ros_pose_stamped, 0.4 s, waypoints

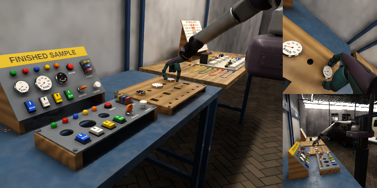R 594 -390 17, 0 0 -100, 100 0 0, 56, tips 15 11 124, 24 82 125, 6 82 125, -10 41 66, -21 40 59. Base. Camera 58 682 335, 53 -78 -33, -82 -57 4
pose: {position: {x: 0.5939, y: -0.3900, z: 0.0174}, orientation: {x: 0.707, y: 0.707, z: 0.001, w: 0.002}}
gripper: {position: 0.0557}
thumb: {thumb_x: 0.0152, thumb_y: 0.0113, thumb_z: 0.1245}
index: {index_x: 0.0235, index_y: 0.0817, index_z: 0.1251}
middle: {middle_x: 0.0059, middle_y: 0.0823, middle_z: 0.1250}
ring: {ring_x: -0.0098, ring_y: 0.0408, ring_z: 0.0656}
little: {little_x: -0.0210, little_y: 0.0395, little_z: 0.0591}
base: {forward: 0.0000, left: 0.0000, turn_left: 0.000}

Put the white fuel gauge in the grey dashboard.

pose: {position: {x: 0.5942, y: -0.3875, z: 0.0160}, orientation: {x: 0.707, y: 0.707, z: 0.001, w: 0.002}}
thumb: {thumb_x: 0.0152, thumb_y: 0.0114, thumb_z: 0.1245}
middle: {middle_x: 0.0059, middle_y: 0.0823, middle_z: 0.1249}
ring: {ring_x: -0.0098, ring_y: 0.0408, ring_z: 0.0657}
little: {little_x: -0.0208, little_y: 0.0395, little_z: 0.0591}
base: {forward: 0.0001, left: 0.0000, turn_left: 0.000}
